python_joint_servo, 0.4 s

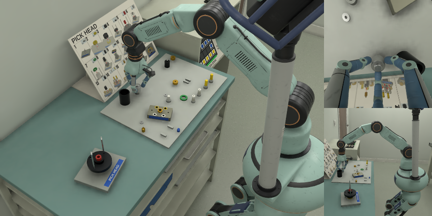R joints -13 41 75 -2 56 -49, 572 135 50, 0 0 -100, 46 89 0, 35, tips 0 -26 146, 22 13 146, -21 13 146. Torso joints 258. Base. Camera -285 889 1041, 49 -52 -70, -72 -69 1
arm.servo_j([-0.225, 0.718, 1.305, -0.041, 0.969, -0.849])
arm.gripper.move(0.035)
arm.move_thumb(0.000, -0.026, 0.146)
arm.move_index(0.022, 0.013, 0.146)
arm.move_middle(-0.021, 0.013, 0.146)
torso.move(0.258)
base.move(0.000, 0.000, 0.000)

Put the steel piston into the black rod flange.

arm.gripper.move(0.012)
arm.move_thumb(0.000, -0.008, 0.140)
arm.move_index(0.001, 0.000, 0.137)
arm.move_middle(-0.001, 0.001, 0.136)
